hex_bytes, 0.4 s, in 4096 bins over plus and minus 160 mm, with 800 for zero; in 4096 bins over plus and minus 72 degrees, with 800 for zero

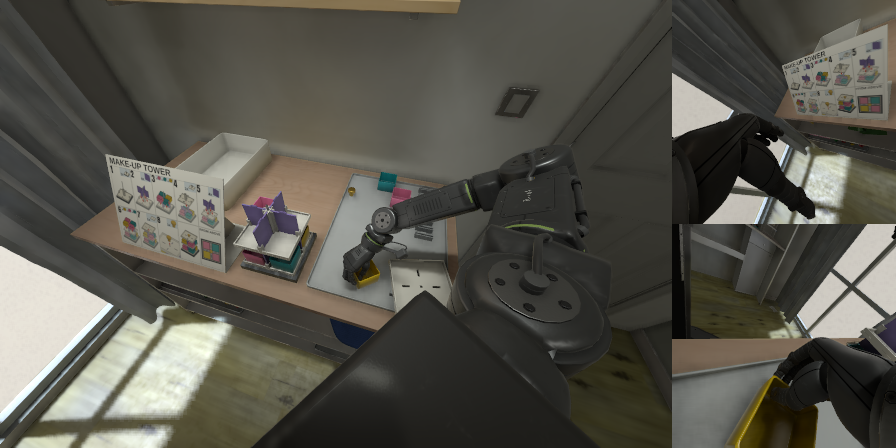R 61 600 308, 5 99 -13, -91 -1 -42, 8, tips 12 29 105, 20 49 105, 5 49 105, -8 34 56, -18 33 50. L -485 278 116, 0 100 0, 61 0 -79, 81, tips 13 10 103, 18 -89 104, 3 -90 105, -11 -90 102, -24 -88 86. Base. Head -38 49. Camera 646, 0 75 66, 100 0 0

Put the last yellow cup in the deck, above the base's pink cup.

80F7F97B6800800800FFF8018348018017C68038007CB801800800800800800800800800800800800800000800800800800800800800800800800800800800800800800800800800800
